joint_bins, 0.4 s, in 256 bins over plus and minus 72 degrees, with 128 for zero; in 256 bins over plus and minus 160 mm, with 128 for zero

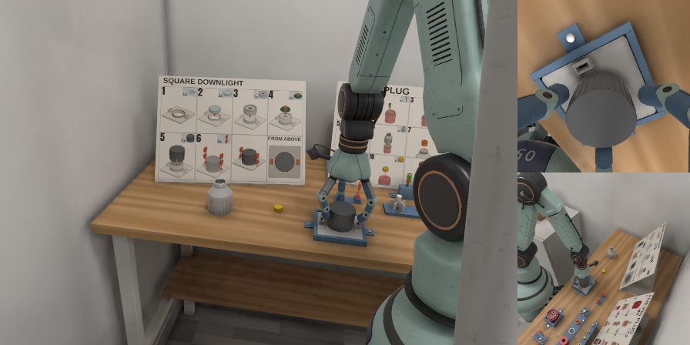R joints 36 8 142 15 23 68, 214 -176 53, -1 0 -100, -47 -88 0, 71, tips 0 -44 146, 37 22 146, -38 22 147. Torso joints 220. Base. Camera -69 547 497, 53 -73 -43, -79 -61 5

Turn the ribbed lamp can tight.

128 128 128 128 128 45 129 128 128 128 128 128 128 128 128 128 128 128 128 128
